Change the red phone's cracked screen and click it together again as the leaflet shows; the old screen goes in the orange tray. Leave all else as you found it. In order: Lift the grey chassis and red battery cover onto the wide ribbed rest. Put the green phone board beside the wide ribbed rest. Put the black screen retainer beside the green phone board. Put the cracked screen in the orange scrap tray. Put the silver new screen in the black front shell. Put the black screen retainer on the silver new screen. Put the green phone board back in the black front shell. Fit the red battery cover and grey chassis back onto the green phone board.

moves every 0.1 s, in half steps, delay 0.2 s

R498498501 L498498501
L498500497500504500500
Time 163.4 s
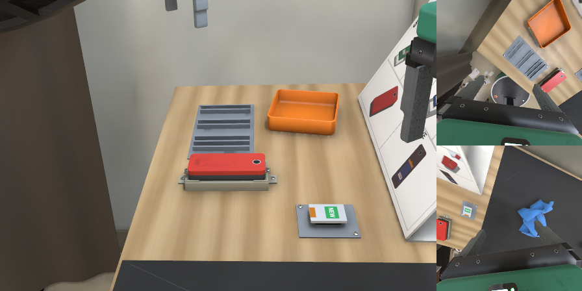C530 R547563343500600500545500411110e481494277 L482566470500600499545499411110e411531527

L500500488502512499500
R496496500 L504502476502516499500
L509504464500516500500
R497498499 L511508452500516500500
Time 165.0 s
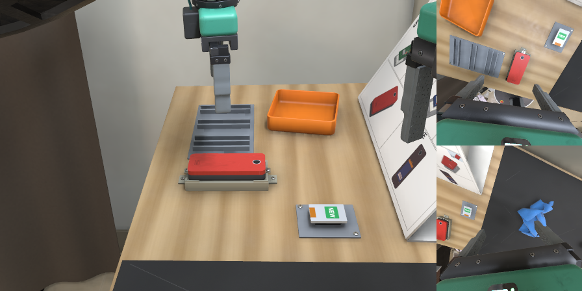C530 R547563343500600501545501411110e481494277 L495582421500600501502501400110e442535498

L498526489500516500500
L498518497500512500500
hold
hold
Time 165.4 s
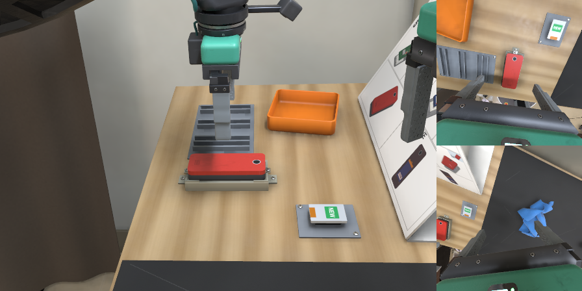C530 R547562343500600501545501411110e481494277 L496589417500600501490500401110e445539494

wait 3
L496496500
hold
hold
L497500502500500500460
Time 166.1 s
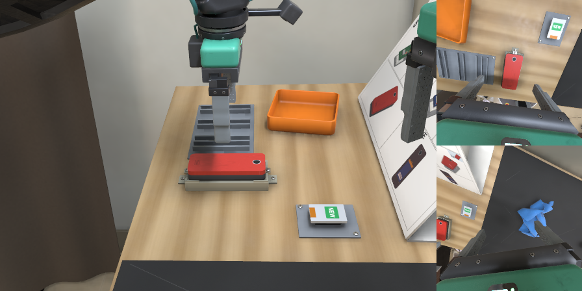C530 R547563343500600501545501411110e481494277 L496589417500600500489500401110e445539494

L497510499500500500460
L496522498500500500460
L497538495500498500478
L497550495
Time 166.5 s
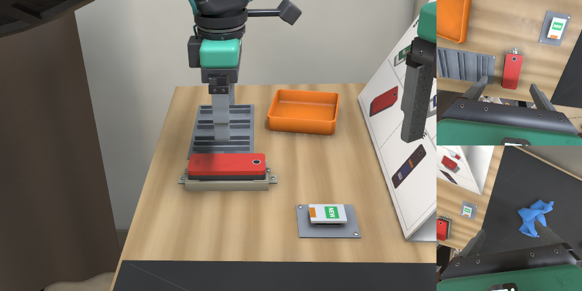C530 R547562343500600501545501411110e481494277 L496590417500600500489500401085e445540494

L497552495
L498548497499498498500
L497542499
L497534499
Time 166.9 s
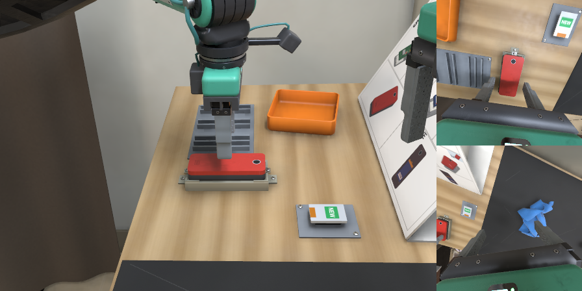C530 R547563343500600501545501411110e481494277 L496600416500600500490500401063e445545493

L497524499
L498514501500498500500
L498506501
hold
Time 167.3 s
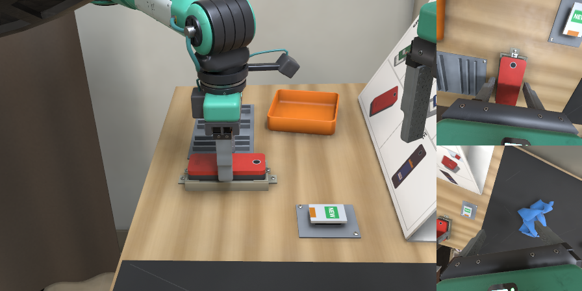C530 R547562343500600501545501411110e481494277 L496608415500600500491500400063e445550493

hold
L496498500500500500460
L496498500500500500460
L498498501500500500460
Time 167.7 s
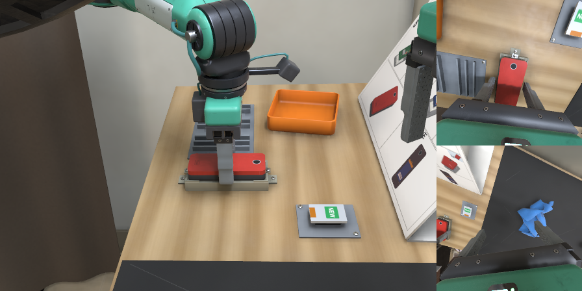C530 R547562343500600501545501411110e481494277 L496609415500600500492500400062e445550493

L498498501500500500490
L498498501500500500490
L498498501500500500490
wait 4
L498492501
L498484501
L498474501
L496474505
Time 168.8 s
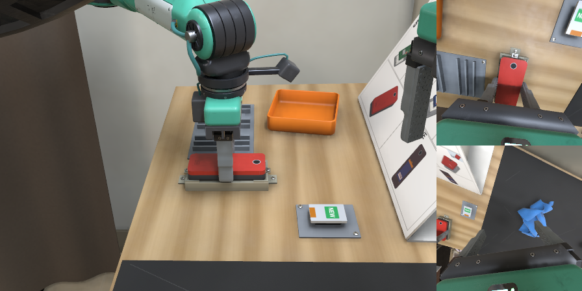C530 R547563343500600501545501411110e481494277 L496609415500600500492500400050e445550493

L495478519
L495486538
L493492551
L493496558
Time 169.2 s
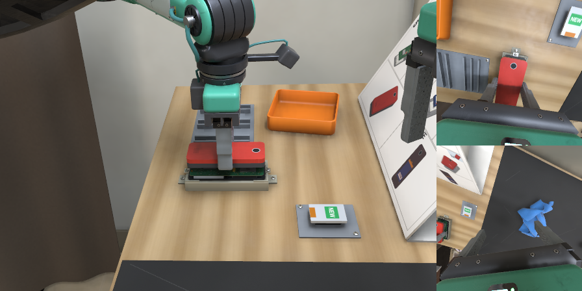C530 R547563343500600501545501411110e481494277 L496604417500600500491500400050e444548495

L492500563
L492504568
L493512562
L494522552
